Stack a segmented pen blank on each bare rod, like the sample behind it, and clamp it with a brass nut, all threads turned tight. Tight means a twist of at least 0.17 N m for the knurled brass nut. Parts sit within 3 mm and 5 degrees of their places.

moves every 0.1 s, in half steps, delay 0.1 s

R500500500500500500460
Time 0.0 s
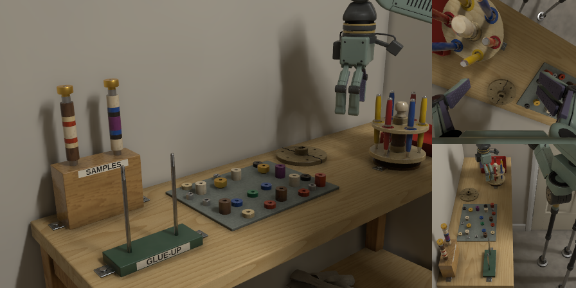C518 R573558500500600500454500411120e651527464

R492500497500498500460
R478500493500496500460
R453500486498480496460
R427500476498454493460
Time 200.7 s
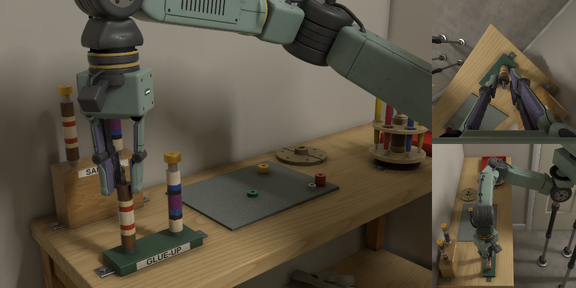C518 R469558405500600500402500521024e543514455

R503446502
R514432508
R537442527
R562466547500500500494
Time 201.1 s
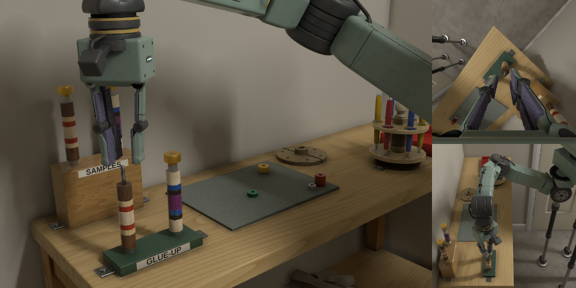C518 R471546407500600500402500521024e545509453

R577490558e578492554
R584504561e587500558
R584514561e586510555
R586524563e586518553
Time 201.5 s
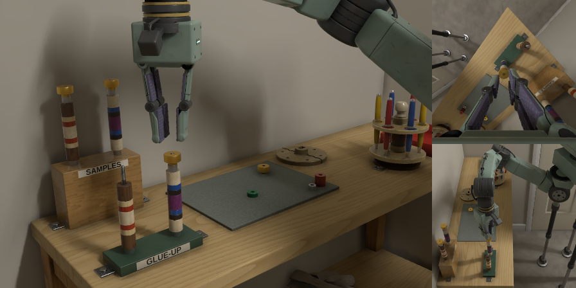C518 R490545421499600500402499521018e565508467

R583530560e587524548
R584536561e591528543
R581538559
R580540560
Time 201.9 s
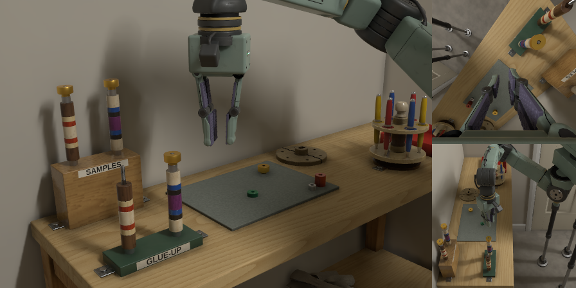C518 R505551433499600500402499521018e579512475

R580538560
R579538558
R581538559e601532511
R580538560e609506494
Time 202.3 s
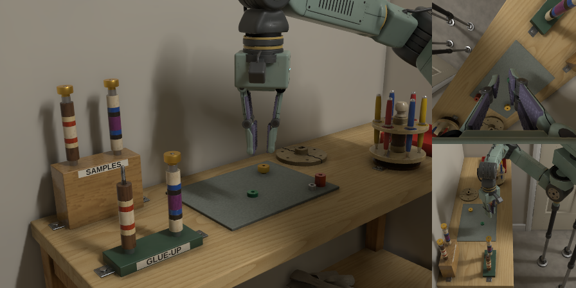C518 R524560448499600500402499521018e605523482

R578538559e607508487
R578540556e598522486
R569544552e591512478
R561550545e580510476
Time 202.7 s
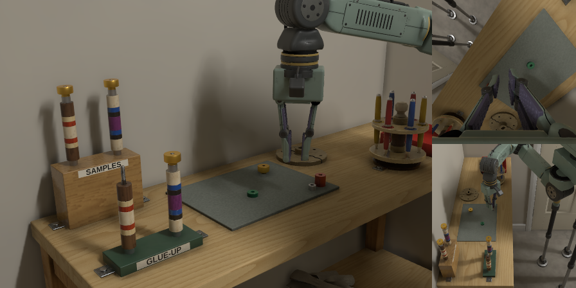C518 R539568459499600499402499521018e622525480

R537542527
R519534512
R505518504
R500506500
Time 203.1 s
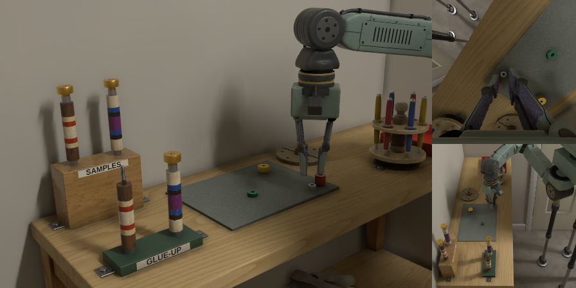C518 R546576464500600499402500521018e634529477

hold
hold
hold
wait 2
R500508500
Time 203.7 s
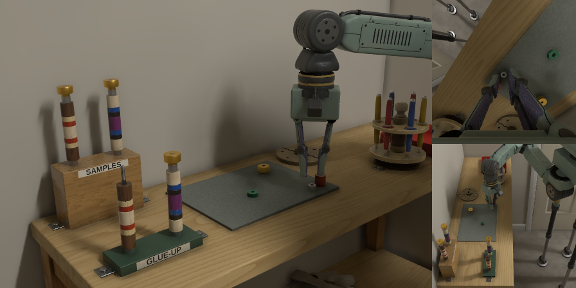C518 R546576464500600500402500521018e634529477

R502516501
R502524501
R500530500
R498528499
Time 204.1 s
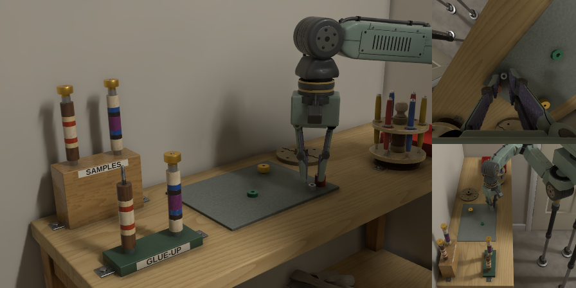C518 R546580464500600500402500521018e634531478

R500518500
R500510500
hold
R500500500
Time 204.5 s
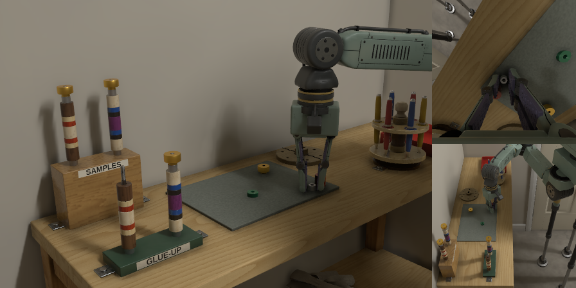C518 R546584464500600500402500521018e635533478

R500500500500500500482
hold
R500500500
hold
hold
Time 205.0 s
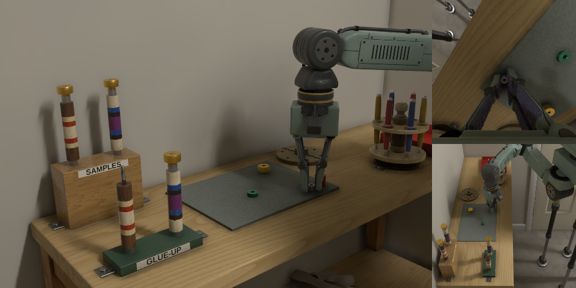C518 R546584464500600500402500521011e634533478

hold
hold
hold
hold
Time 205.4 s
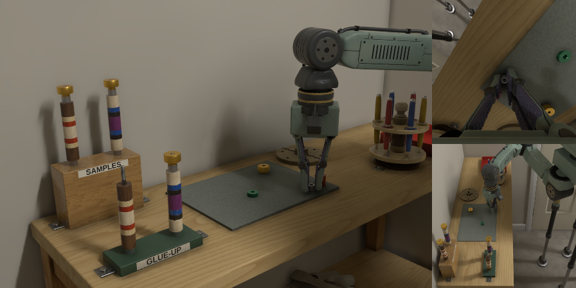C518 R546584464500600500402500521010e635533478

hold
R500484500
R500464500
R497438498500498500500e492462494
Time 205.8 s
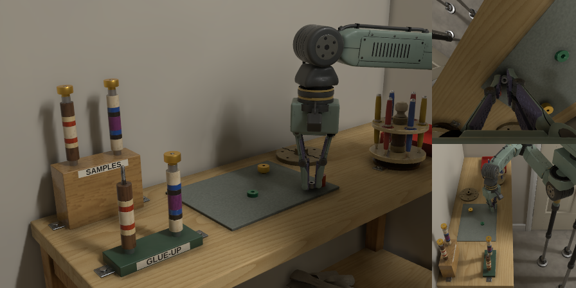C518 R546580464500600500402500521010e634532478

R487420490500494500500
R462420470500488500500
R436436452500480500500
R419450441501476498500
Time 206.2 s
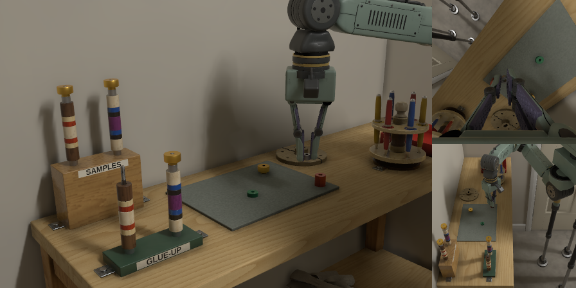C518 R540566460500600500401500514010e630524478

R414462437500474500500e397462508
R413466436499472502500e395466501
R411468435499472502500
R413468436499474502500
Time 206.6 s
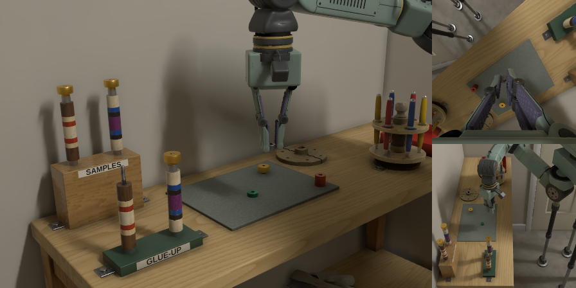C518 R522557446500600500400500494010e607516479

R413466436500474500500
R413466436502474501500e396474474
R413468436500474503500e399476466
R413470436499474502500e400482462
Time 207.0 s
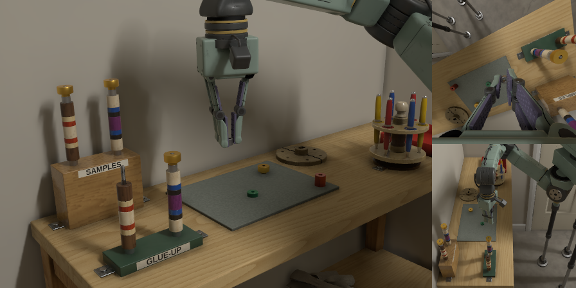C518 R504550432501600500403501475010e583510475

R411474435499474502500e399488456
R410480434500474503500e402494450
R410488434500474503500e405500446
R413494436500476503500e411504442
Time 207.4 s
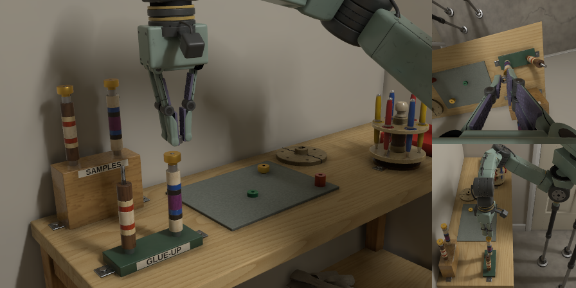C518 R485545417501600500410501457010e562507465

R421502442500480503500e422506444
R443510460500488503500e445508459
R465516477499494502500e469508478
R483516492e487508494
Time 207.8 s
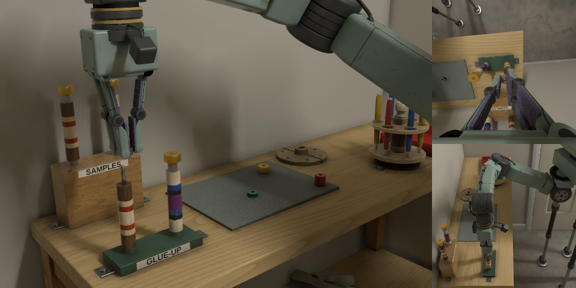C518 R471545406500600500416500446010e545508452

R496512499
R500508503
hold
R500500500
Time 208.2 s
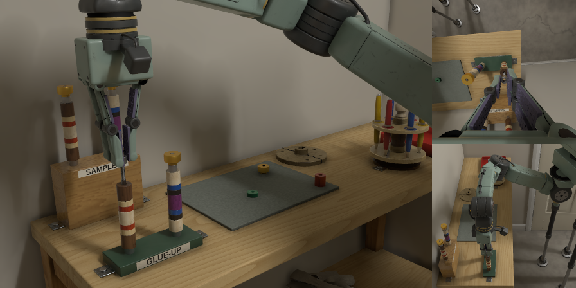C518 R469548405500600499416500446010e544510452

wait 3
R500502500
R501506498
R500512500
R500520500
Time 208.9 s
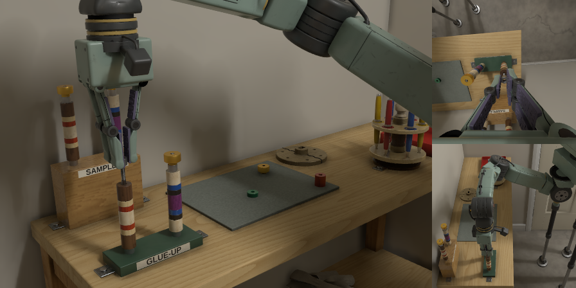C518 R470549405500600499416500446010e544510452

R500528500
R500528500
R500522500
R500512500
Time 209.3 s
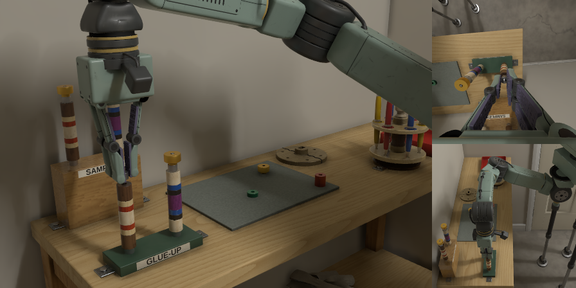C518 R470554405500600500416500446010e543513454

R500504500
hold
hold
R500500500500500500510
R500500500500500500507
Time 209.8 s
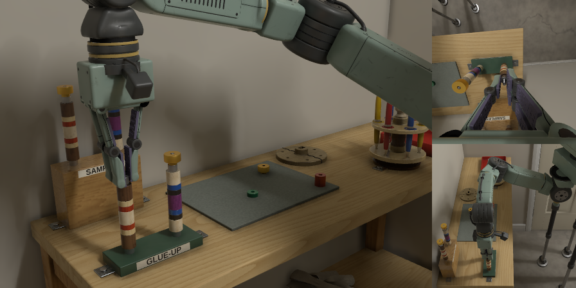C518 R470555405500600499416500446011e543513454

hold
hold
hold
hold
R500486500500500500512
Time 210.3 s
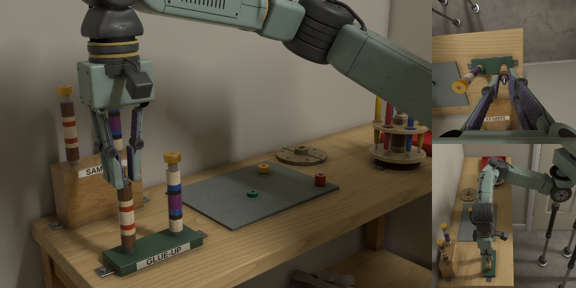C518 R470555405500600499416500446017e543513454

R502470501
R507450508e507474491
R515442520500502500500e518468496
R532460546502506501500e538480520
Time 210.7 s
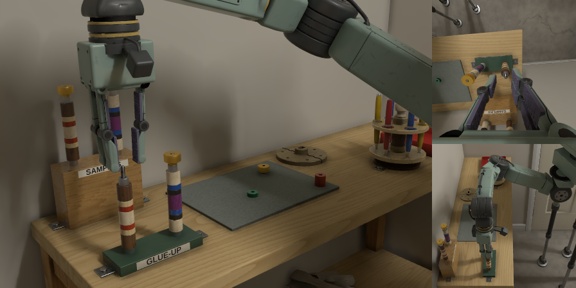C518 R470547407500600499416500446029e544511453

R550488570500508500500e557496545
R557510583501508498500e568506556
R560520585501508498500e574514558
R560526585500506500500e575518554
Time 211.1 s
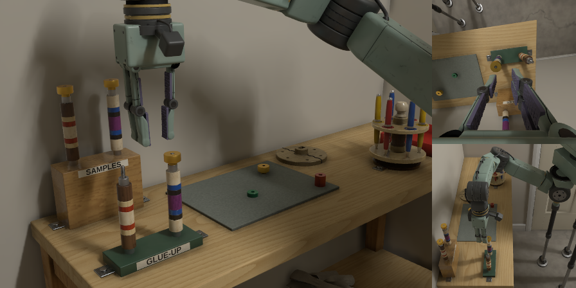C518 R481545422499600500413500450029e555509461

R558530584498506499500e577520548
R558532581500508497500e575520541
R558534581501508498500e574524538
R558532581500508500500e575526534
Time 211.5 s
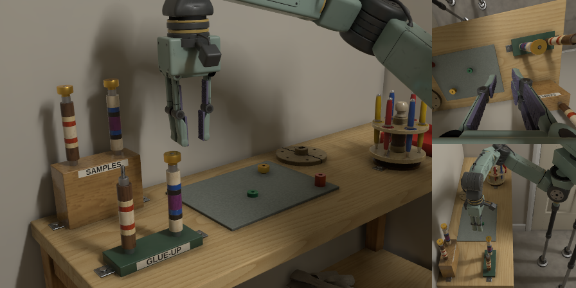C518 R493552440500600500411500455029e572513472

R558532581500508500500e575526528
R557532583501508498500e573526524
R558534584501508498500e574526520
R558534581500508497500e570526515
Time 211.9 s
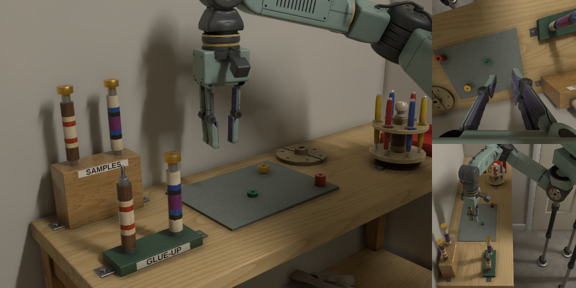C518 R506560460499600500408499461029e592520480

R558534581498508499500e567530512
R558532581500508500500e565526508
R558534581501508498500e565526505
R551540574501506498500e553530504
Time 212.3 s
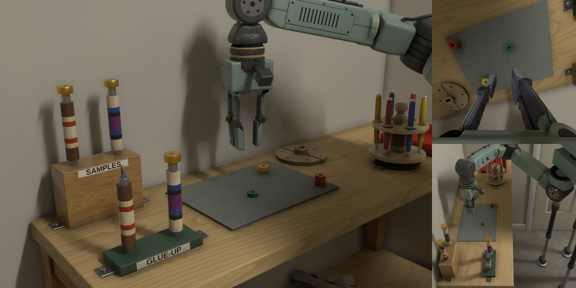C518 R517566476500600499406499466029e603525483

R543546562500506500500e544528502
R529544541
R514532518
R502518504
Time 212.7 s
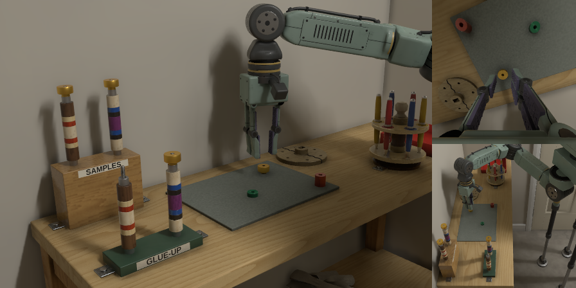C518 R525576487500600499405499469029e614532483

hold
R500500500
hold
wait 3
R500514500
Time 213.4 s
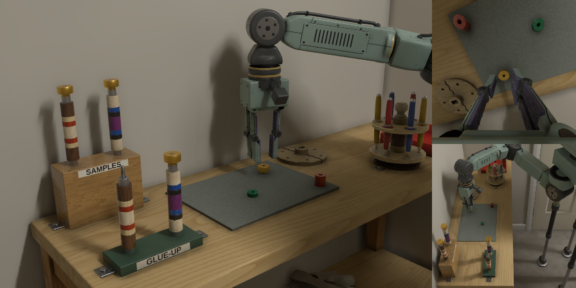C518 R525576488500600499405500469029e614532484

R500526500
R500532500
R500530500
R500520500
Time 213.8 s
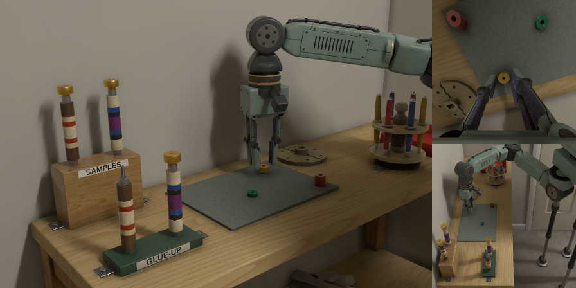C518 R525582487500600499405500469029e614536484

hold
hold
R500498500500500500470
hold
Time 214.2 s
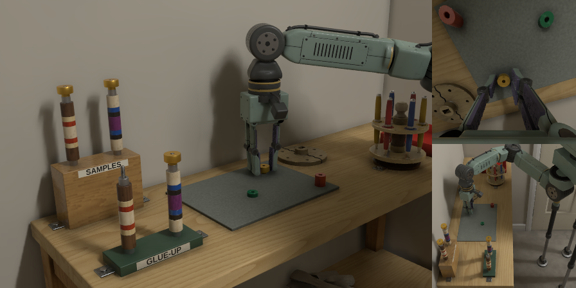C518 R525583488500600499405500469029e614536484

hold
hold
hold
hold
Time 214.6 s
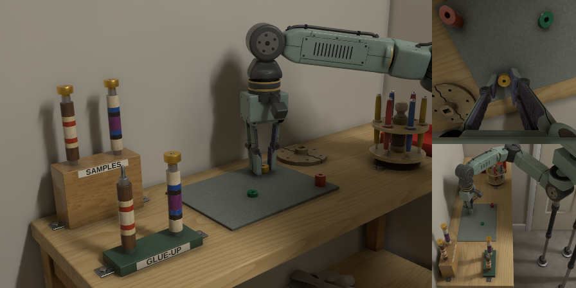C518 R525583488500600499405500469023e614536484

hold
hold
R500486500
R500468500500498500500
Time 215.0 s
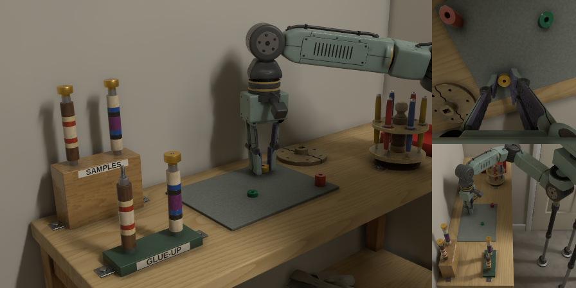C518 R525583488500600499405500469023e614536484

R500446500501492498500e494468495
R498434496501480498500e493458492
R488434483500452500500e489446489
R478444467500424500500e476456491
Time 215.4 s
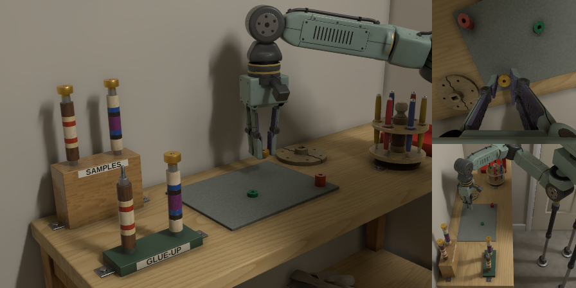C518 R525573487500600500407500462023e613530483

R466456453500406500500e462484500
R462470447500402500500e456498504
R459478445500398500500e460478496
R461480443500400500500e457482497
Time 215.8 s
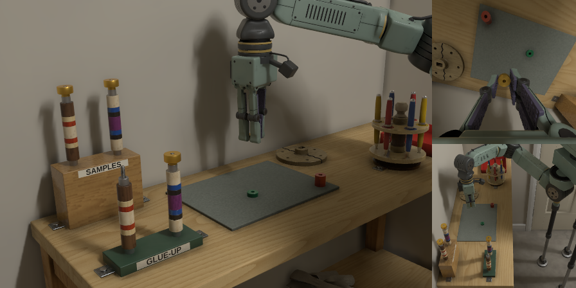C518 R519563478500600500448500414023e606525482

R459480442500398500500e449498500
R459482442500396500500e447500499
R459480442500396500500e451482492
R459478442500398500500e449486490
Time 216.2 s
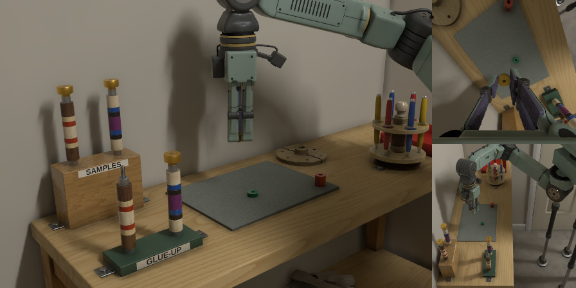C518 R510559466500600500521500402023e596522481

R459480442500400500500e444502494
R459482442497398500500e442504493
R461482443498398499500e448484485
R461480443500400500500e445486482
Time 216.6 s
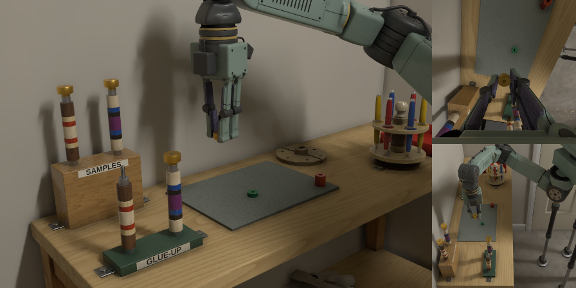C518 R502555453500600500583500444023e584521479

R459478442500398503500e438502484
R458480444499396502500e438504482
R459482445500398500500e447484474
R461482443500400500500e445486472
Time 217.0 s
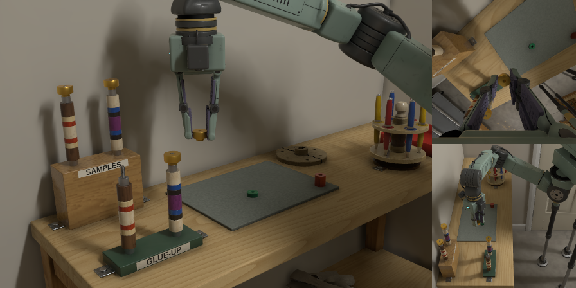C518 R493550441500600500599500516023e571519475

R459480442500398503500e440500473
R459482442499398502500e440502470
R459486442500398500500e449486465
R459486442502400501500e449488462
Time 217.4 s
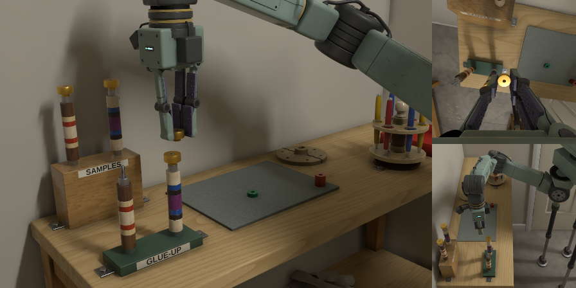C518 R485546428500600500561500579023e559518468

R459488439500398503500e443502463
R457492441499398502500e441510461
R459496442500410500500e441514459
R462500445500426500500e447510458
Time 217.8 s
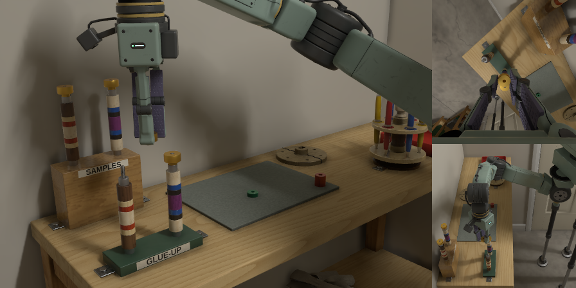C518 R475544414500600500482500598023e544518457

R468508457500454500500
R479514471500480503500
R491514485
R498510496
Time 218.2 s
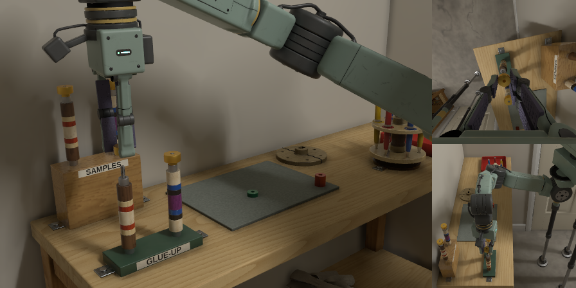C518 R469546405500600500454500589023e538520452

R500506500498500499500
hold
hold
hold
